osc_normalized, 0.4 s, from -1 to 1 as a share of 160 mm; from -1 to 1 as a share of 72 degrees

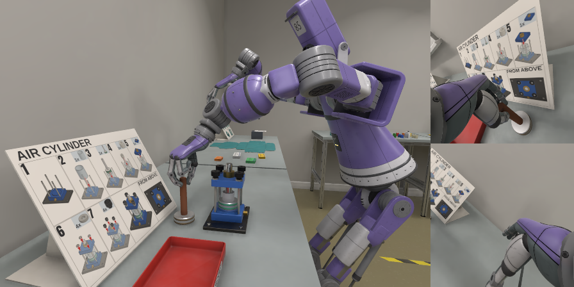R 496 -80 339, 0 0 -100, 100 0 0, 96, tips 15 -12 123, 21 106 124, 4 106 125, -13 107 122. L 614 306 124, 0 0 -100, -87 -50 0, 12, tips 15 -33 123, 23 -61 124, 6 -60 124, -10 -40 59. Base. Camera 505 1025 350, 2 -99 -16, -100 -2 0

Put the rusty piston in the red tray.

[0.000, 0.000, 0.000, 0.000, 0.000, 0.000, -1.00, 0.000, 0.000, 0.000, 0.000, 0.000, 0.000, 0.000, 0.000, 0.000, 0.000, 0.000, 0.000, -0.005, 0.062, 0.174, 0.000, 0.000, 0.000, 0.99, -0.005, -0.007, -0.001, 0.000, 0.000, 0.000, 0.000, 0.000, 0.000, 0.000, -0.006, -0.008, 0.000, 0.000, 0.000]
